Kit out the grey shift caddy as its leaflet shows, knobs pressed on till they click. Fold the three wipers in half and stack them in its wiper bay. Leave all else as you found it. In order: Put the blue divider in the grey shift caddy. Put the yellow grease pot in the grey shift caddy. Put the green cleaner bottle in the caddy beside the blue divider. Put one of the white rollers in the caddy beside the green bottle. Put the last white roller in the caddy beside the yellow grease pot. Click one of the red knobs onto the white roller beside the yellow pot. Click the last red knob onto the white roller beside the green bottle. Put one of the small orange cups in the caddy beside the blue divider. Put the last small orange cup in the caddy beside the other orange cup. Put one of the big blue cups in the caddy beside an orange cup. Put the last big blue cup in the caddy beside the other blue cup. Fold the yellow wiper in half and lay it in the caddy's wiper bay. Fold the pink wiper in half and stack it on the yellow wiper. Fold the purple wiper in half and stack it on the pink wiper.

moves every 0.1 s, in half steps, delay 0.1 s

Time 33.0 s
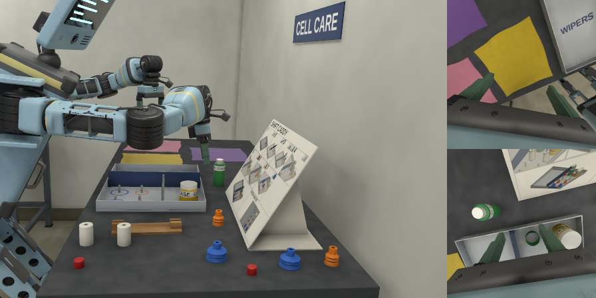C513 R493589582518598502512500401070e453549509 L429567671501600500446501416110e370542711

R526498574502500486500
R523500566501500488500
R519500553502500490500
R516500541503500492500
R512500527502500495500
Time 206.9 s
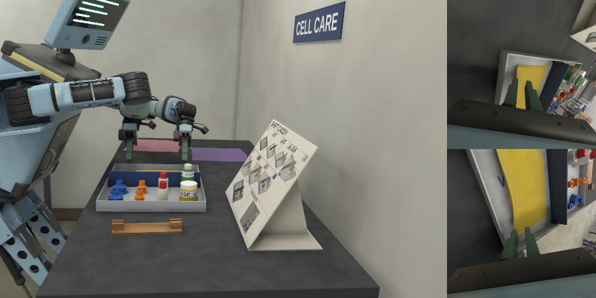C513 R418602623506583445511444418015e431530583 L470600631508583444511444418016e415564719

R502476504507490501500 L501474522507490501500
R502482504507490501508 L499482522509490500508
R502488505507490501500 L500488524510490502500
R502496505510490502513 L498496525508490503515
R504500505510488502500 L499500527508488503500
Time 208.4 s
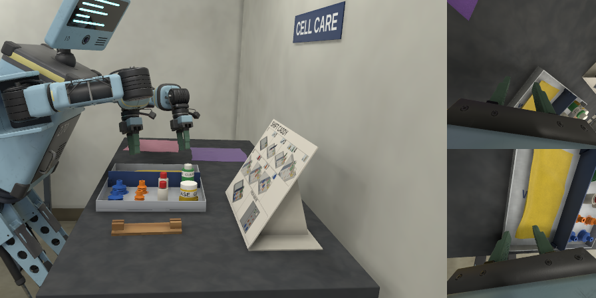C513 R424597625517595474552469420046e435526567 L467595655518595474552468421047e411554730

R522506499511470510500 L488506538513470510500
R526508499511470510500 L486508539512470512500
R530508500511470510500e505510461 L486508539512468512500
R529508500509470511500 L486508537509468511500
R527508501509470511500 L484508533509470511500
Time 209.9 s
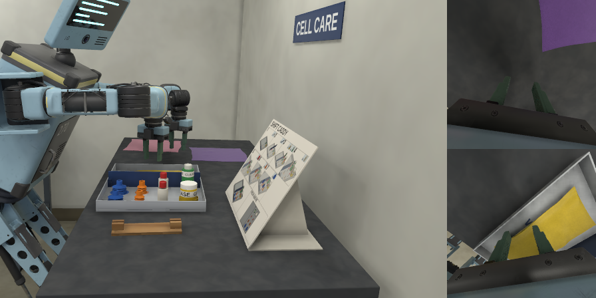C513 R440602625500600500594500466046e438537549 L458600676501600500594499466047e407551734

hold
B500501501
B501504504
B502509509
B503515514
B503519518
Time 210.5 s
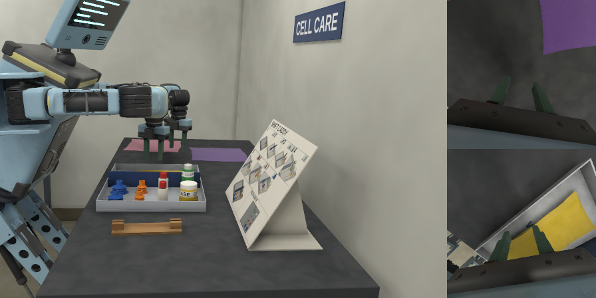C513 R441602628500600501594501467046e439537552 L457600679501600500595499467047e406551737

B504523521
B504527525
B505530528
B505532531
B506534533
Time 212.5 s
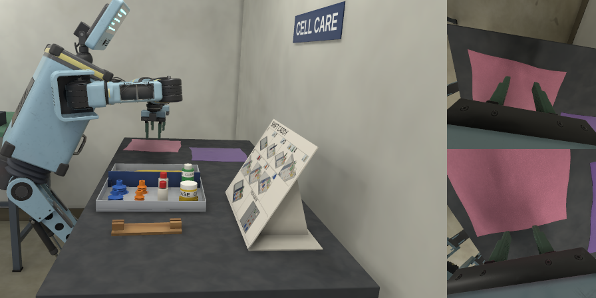C513 R423602726500600500600500505046e450537654 L420600779501600500600499505047e351551813

R500504500 L500504500
R496510502 L497510503
R493520505 L493522505
R492530506 L493530505
R492538506 L492538506
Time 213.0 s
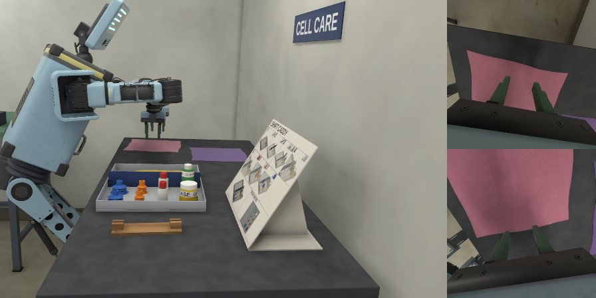C513 R423604726499600500600501505046e450539655 L419602780501600500600499505047e350552814

R490540507 L491540509
R492536508 L492536506
R495532504 L497530503
R498524501 L500524500
R500516500 L500518500
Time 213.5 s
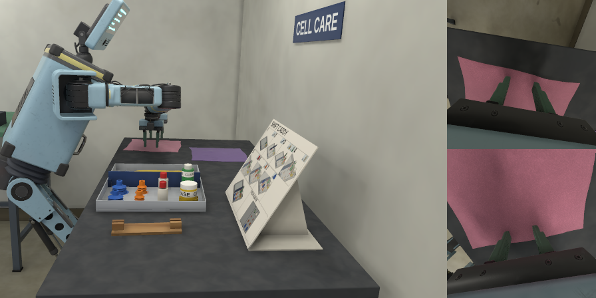C513 R421614728500600500600500505046e449545658 L418612781501600500600499505047e348557814

R500512500 L500512500
R500510500 L500510500
R500506500
L500506500
hold
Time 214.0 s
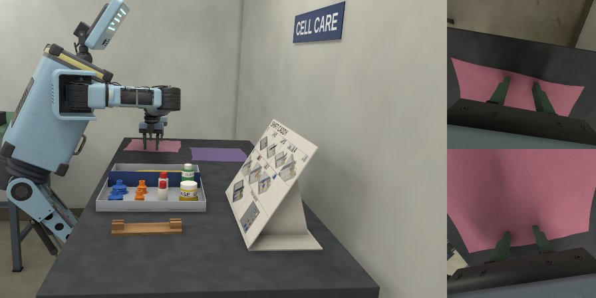C513 R421617728500600500600500505046e449546658 L418615781501600501600499505047e348558814

hold
R500506500500500500495 L500506500500500500495
hold
R502506499500500500496 L500506500498500501497
hold
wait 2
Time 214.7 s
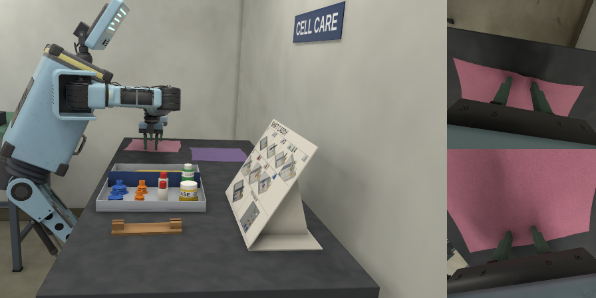C513 R420617728500600500600500505039e449546658 L418615781501600500600499505040e347558814

R502506499500500500495 L500506500500500500495
hold
R502506499500500500496 L500506500500500500496
hold
hold
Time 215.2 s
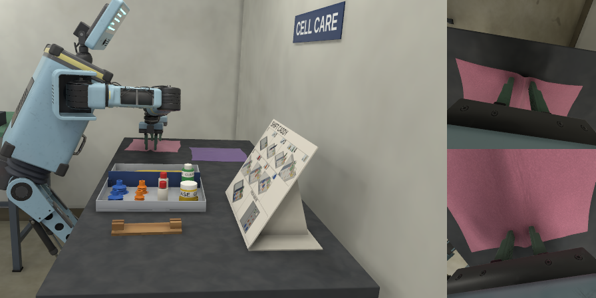C513 R420617728500600501600500505031e449546658 L418615781502600500600498505031e347558814

hold
R502506499498500501495 L500506500498500501495
hold
R502506499500500500497 L500506500500500500497
hold
R500506500500500500497 L500506500501500502497
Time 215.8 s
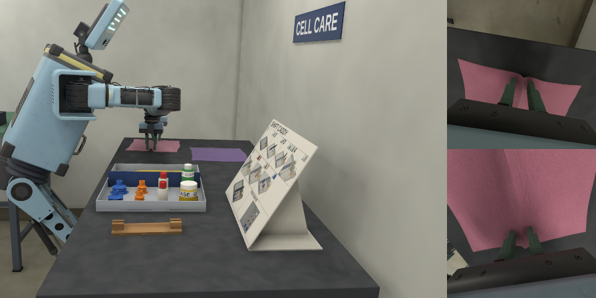C513 R421617728500600500600500505024e449546658 L418615781502600500600498505024e347558814

hold
R502506499500500500495 L500506500498500501495
hold
R502506499500500500497 L498506501500500500497
hold
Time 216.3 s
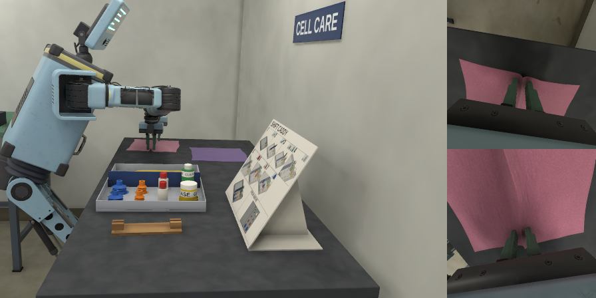C513 R421617728500600501600500505015e449546658 L418615781501600500600499505015e348558814

R502506499498500501495 L498506501500500500495
hold
R502506499500500500497 L500506500499500503497
hold
R501506497500500500503 L498506501500500500506
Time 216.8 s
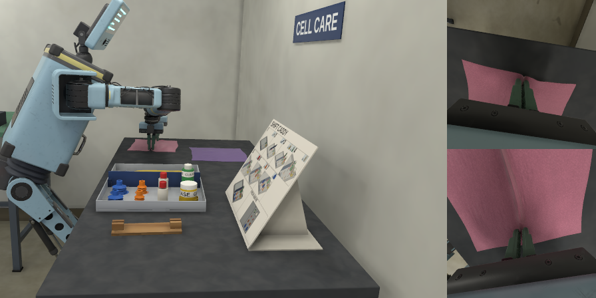C513 R421617728500600500600500505006e449547658 L418615781501600500600499505004e348558814

hold
hold
L500506500501500502497
hold
hold
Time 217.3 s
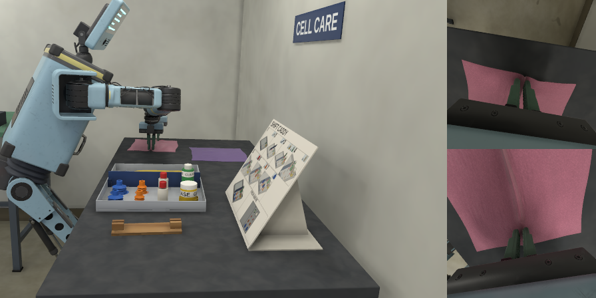C513 R421617728500600501600500505008e449547658 L418615781501600501600499505003e348558814

L498506501498500501506
hold
hold
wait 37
R500506500498500501497 L498506501501500502497
hold
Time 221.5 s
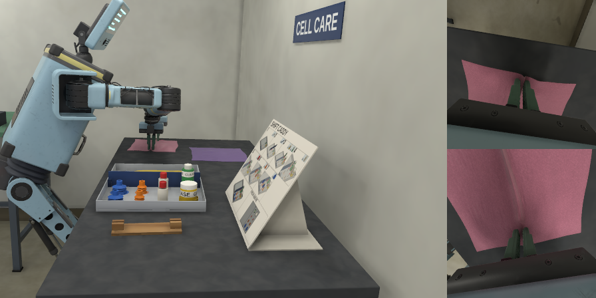C513 R421617728500600501600500505008e449547658 L418615781501600500600499505007e347558814

hold
R499506498500500500497
hold
L498506501500500500497
R499506498498500501504
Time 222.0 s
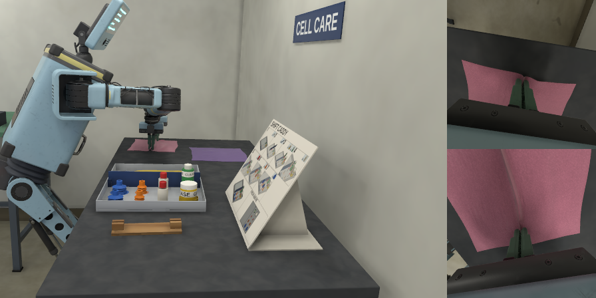C513 R421617728500600501600500505002e449547658 L418615781501600500600499505003e348558814

hold
L498506501498500501504
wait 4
R499502498 L498504501
R499498498 L498498501
R499490498e500486500 L498490501
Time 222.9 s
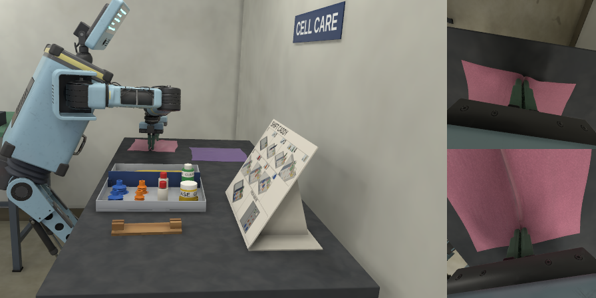C513 R421617728500600500600500505002e449547658 L418615781502600500600498505003e347558814

R499480498 L500480500
R500470500 L501470502
R502464499 L501464502
R502456499 L500456500
R499454498 L500452500
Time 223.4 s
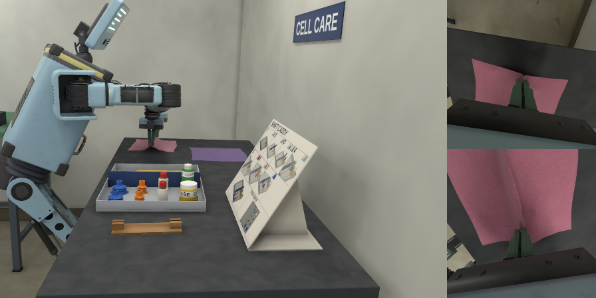C513 R421610728499600500600501505002e449542658 L418609781501600500600499505003e347555814

R499452498 L501450502
R500450500 L500450500
R500450500 L502450499
R500450500e497466499 L500452500
R500452500 L500450500e506472499
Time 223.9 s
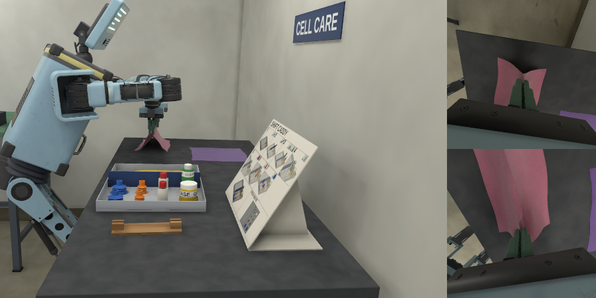C513 R421597728499600500600501505002e449536657 L417595781501600500600499505003e348550815

R500450500499500498500 L500450500
R500450500 L503450501
R499454498 L502452499
R500456500 L500456500
R500460500 L500462500
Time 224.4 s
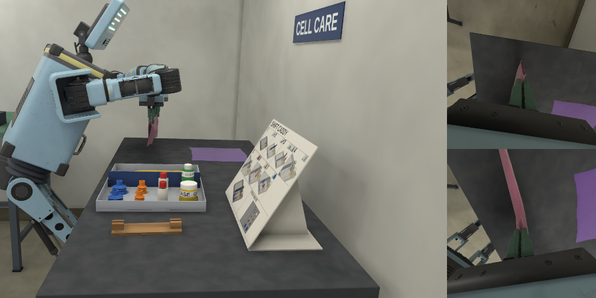C513 R421583728500600500600500505002e448527656 L418581781501600500600499505003e350543814

R500468500 L501468502e504478498
R500476500 L501476502e500474500
R500486500 L500484500e499476498
R500490500 L500490500e499482498
L500496500
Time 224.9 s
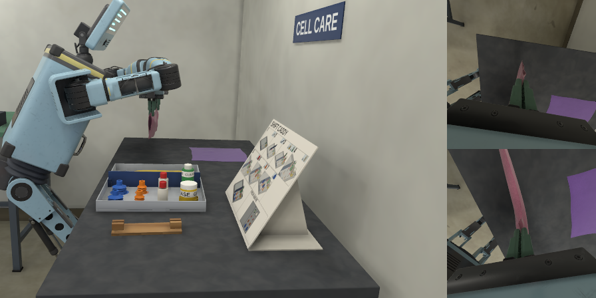C513 R421574728500600500600500505002e447523656 L418573781501600500600499505003e350536814

hold
L501498502
hold
hold
hold
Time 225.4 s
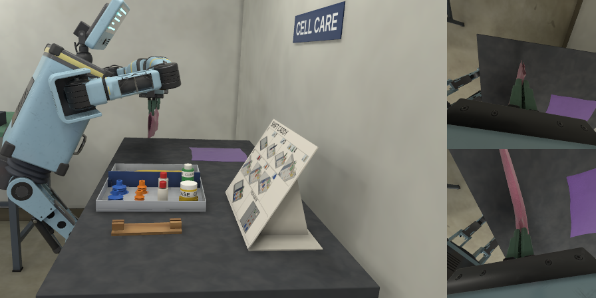C513 R421574728500600500600500505002e447523656 L418573781501600500600499505003e350536814

hold
hold
B500498498
B499494494
B498488489
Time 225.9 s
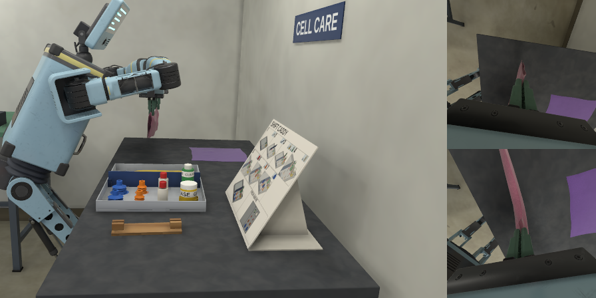C513 R421574728500600500600500505002e447523656 L418573781501600499600499505003e350536814

B496483484
B495479480
B495476477
B495472474
B494469470
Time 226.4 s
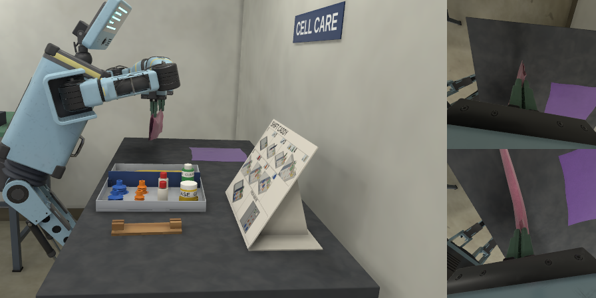C513 R426574713500600500600500498002e448523639 L427573765501600499600499498003e362536803

B493467468
B492465467
B492464465
B492464464
B492464465
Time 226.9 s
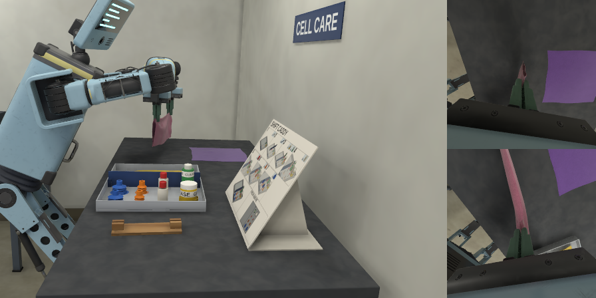C513 R434574682500600500599500486002e447523606 L441573734501600499599499486003e381536779

B492464466
B493466467
B493468469
B493470472
B494473474
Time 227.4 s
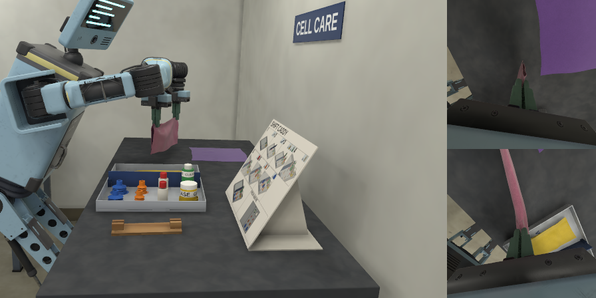C513 R439574649500600500596500474002e441523572 L452573700501600499596499473003e399536753

B496477478
B497481482
B497485486
B498490490
B499495495
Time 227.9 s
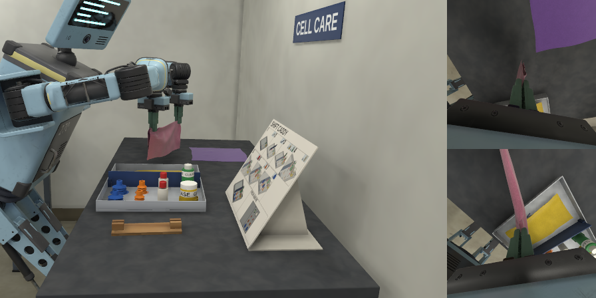C513 R439575629500600500594500466002e436523552 L457573678501600499594499466003e407536735

hold
hold
hold
hold
hold
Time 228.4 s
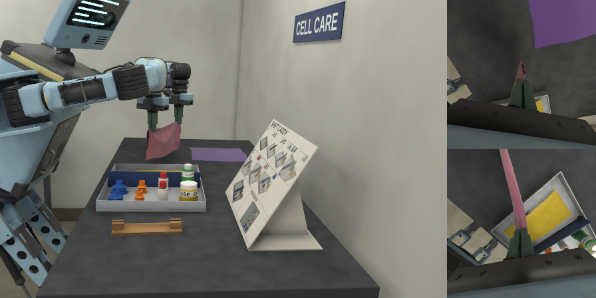C513 R439575627500600500594500465002e435523550 L457573676501600499594499465003e408536733

hold
hold
hold
hold
hold
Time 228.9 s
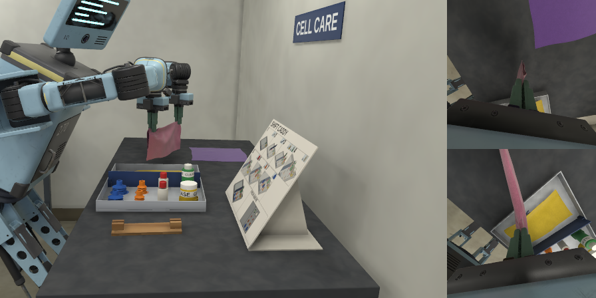C513 R439574627500600500594500465002e435523550 L457573676501600499594499465003e408536733

hold
hold
hold
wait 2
R499500498 L501500497
R498500496500502500500 L502500495500502500500
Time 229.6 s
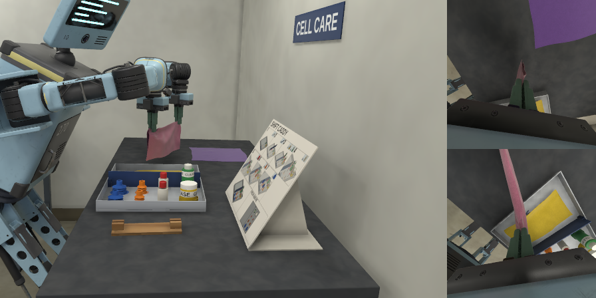C513 R439574627500600500594500465002e435523550 L457573676501600499594499465003e408536733

R497500493499506498500 L505500491499506498500
R493500490499508498500 L505500487499508498500
R492500486499510498500 L506500480499508498500
R490502483499512498500 L508502474499510498500
R488502479499514498500 L510502469498514496500
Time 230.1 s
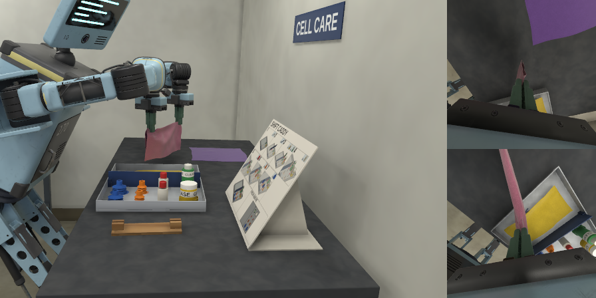C513 R438574625501600500592499460002e435523548 L458573673502600499592498460003e410536731

R488502477498516496500 L513502466498516496500
R486500473497518497500 L515500460498518496500
R483500472497520497500 L517502453498522495500
R483502471496522495500 L516502447498524495500
R482502469496524495500 L517502444498524495500
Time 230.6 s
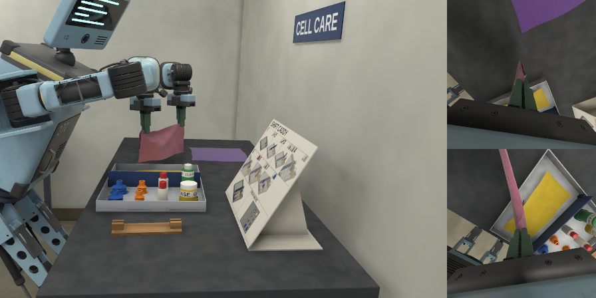C513 R434575618504600498584496446002e434521542 L462573662505600496584494446003e415537724

R482502469497526497500 L517502444498524495500
R483502471497526497500 L516502443496524495500
R483502471496524495500 L516502443496524495500
R485500472496524495500 L516500443496524495500
R485500472495524498500e493484484 L515500441496524495500
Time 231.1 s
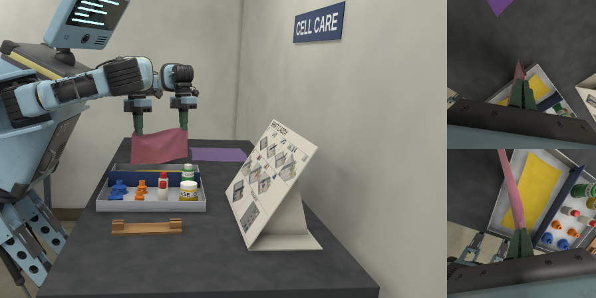C513 R429575610507600493569490428002e433519537 L466574647508599492569489428003e422538714

R485502472495524498500 L513502440496524495500
R486502473495524498500 L512502438496524495500
R489502474495524498500 L513502440496524495500
R489502474494524496500 L512502438494524496500e515496454
R489502474494524496500 L512502438494524496500
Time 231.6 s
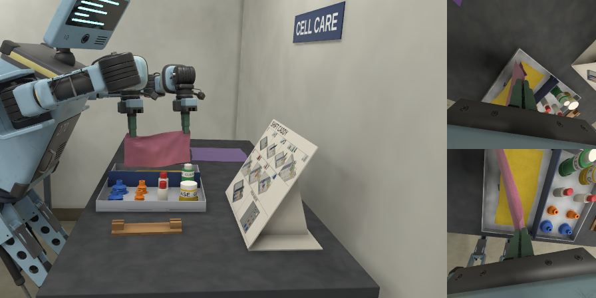C513 R426576603507599487550485415002e431516534 L470574630508599487550484415003e427538701

R490500476495524498500 L509500437494522496500
R491500475496524500500 L507500438494522496500
R492502477496524500500 L506502440495522498500
R493502479495522498500 L507502442495522498500
R495502483495518498500 L506500449497520497500
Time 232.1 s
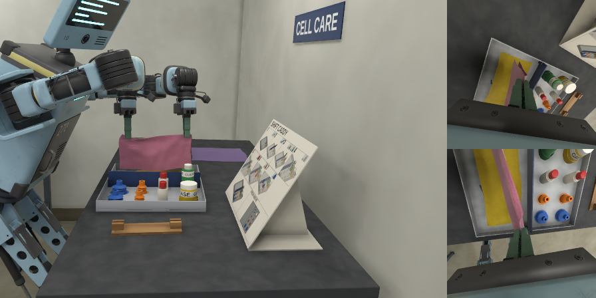C513 R423576596506598481529480407002e430514531 L472575613507598480530479407003e430538688

R495500485496516500500 L505500456497516497500
R496500486496514500500 L503500462495514498500
R497500488497512499500 L503502466497512499500
R498502490498510501500 L501502473497510499500
R499502492498508501500 L502500479497508499500
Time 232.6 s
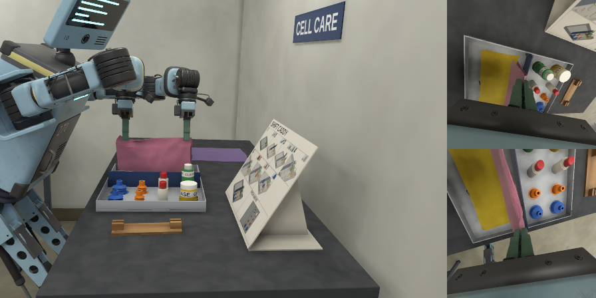C513 R422576592504597476515476404002e429513529 L473575601504597476515475404003e430538677

R498500496498506501500 L501500488
L501500493499502498500
R500500500
hold
L500500500
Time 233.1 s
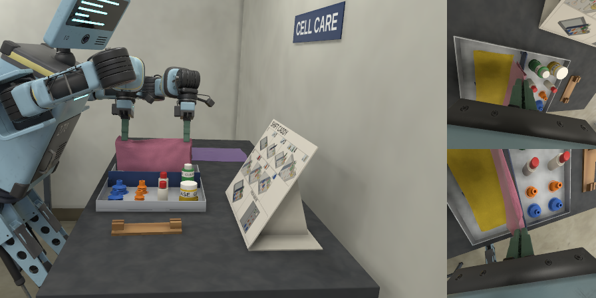C513 R422576591502597475511475404002e429513529 L473575597504596474511474404003e430539674

hold
hold
hold
hold
hold
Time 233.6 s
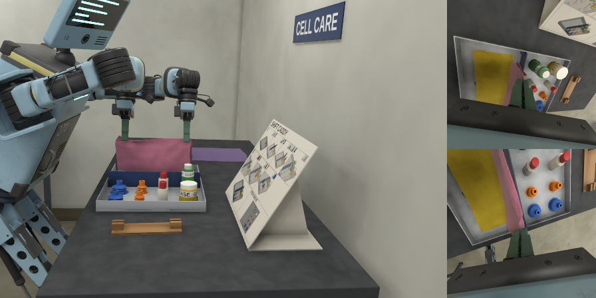C513 R422577591502597475511475404002e429513529 L473575597504596474511474404003e430539675

hold
hold
hold
hold
hold
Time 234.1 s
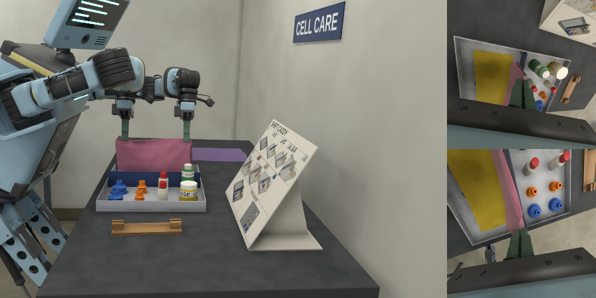C513 R422577591502597475511475404002e429513529 L473575597504596474511474404003e430539675

hold
R499502498 L500502500
R498504496 L501504497
R500506496 L502506495
R499508494 L501510493
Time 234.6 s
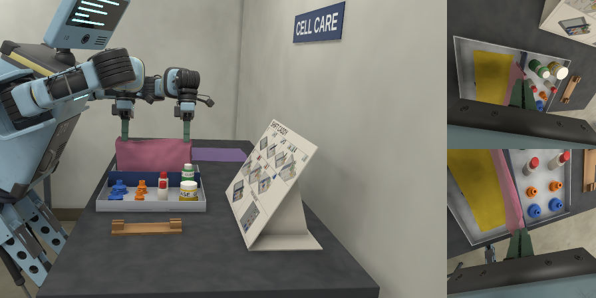C513 R422577590502597475511475404002e429513528 L473575597504596474511474404003e430539674

R500514491 L501514493
R501518493 L501516493
R500520496e502506499 L502520495
R499522498e502502504 L501524497
R499526503497500499500e507508510 L499526503498502501500
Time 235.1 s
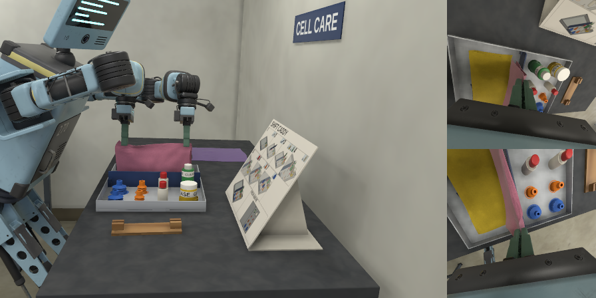C513 R422581589502597475511475404002e429515527 L474579595504597474511474404003e430541673

R499528507 L500526509496500500500
R498522514496502500500 L500522515496500500500
R498514521496502500500 L498516521496500500500
R497512523493500499500 L496514526495500498500
R496514526493500499500 L496512526493500499500
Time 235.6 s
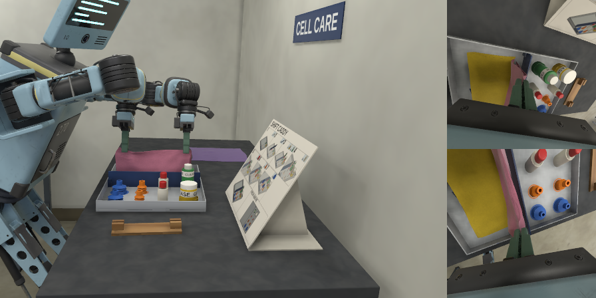C513 R422587592502596472510472405002e431518533 L473586598504596471511471405003e430545678

R496514526496500500500 L496512526494500501500
R496514526496500500500 L498514525494500501500
R498514525494500501500 L497514523495500498500
R497514523493500499500 L497516523495500498500
R495516524495500498500 L497516523493502499500
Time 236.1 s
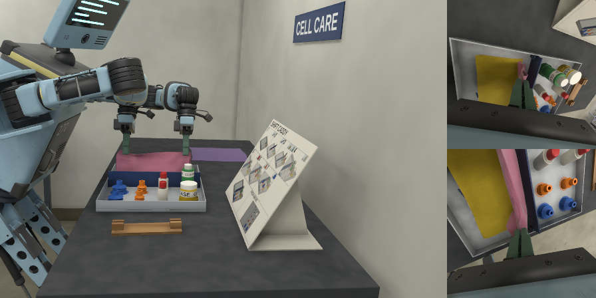C513 R421591599503594466511466407002e434519544 L472589605505594466511465407003e429550688

R497516523495500498500 L497516523494502501500
R496516521494500501500 L496516521494500501500
R496518521494500501500 L498518521493500499500
R496520521493500499500 L499518522493500499500
R498520521493500499500 L498520521491500500500
